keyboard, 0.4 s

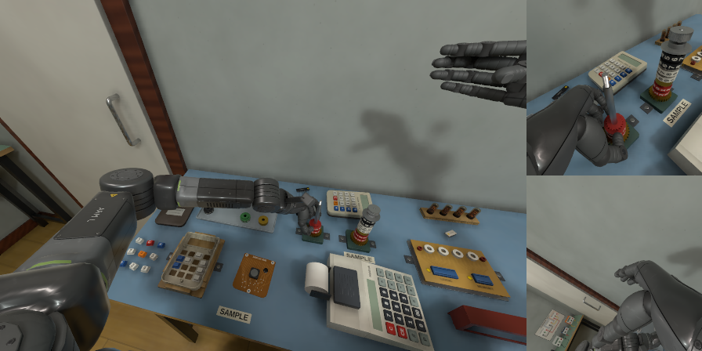R 263 63 283, -99 3 17, 17 1 99, 96, tips 15 -12 123, 21 106 124, 4 106 125, -13 107 122, -28 104 102. L 149 523 363, 41 86 -29, -57 -1 -82, 19, tips 17 -23 107, 17 -69 108, 6 -45 63, -10 -43 56, -22 -42 51. Camera 568, -1 65 76, 100 2 0

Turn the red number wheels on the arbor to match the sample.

L> z3 thumb -1 12 3 index -2 -13 4
